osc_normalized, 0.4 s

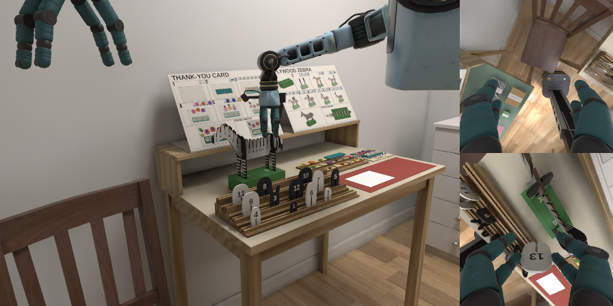R 474 -351 212, 0 0 -100, 44 -90 0, 61, tips 19 -39 131, 19 38 131, -19 32 131, -19 -32 132. L 497 319 447, 0 0 -100, 0 -100 0, 112, tips 19 66 131, 19 -66 131, -19 -66 131, -19 66 131. Base. Camera 107 634 427, 45 -85 -26, -89 -45 -4

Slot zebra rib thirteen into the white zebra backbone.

[0.198, -0.209, 0.186, 0.004, -0.003, 0.696, -0.11, 0.000, 0.000, 0.000, 0.000, 0.000, 0.000, 0.000, 0.000, 0.000, 0.000, 0.000, 0.000, 0.000, 0.000, 0.000, 0.000, 0.000, 0.000, -1.00, 0.000, 0.000, 0.000, 0.000, 0.000, 0.000, 0.000, 0.000, 0.000, 0.000, 0.000, 0.000, 0.000, 0.000, 0.000]
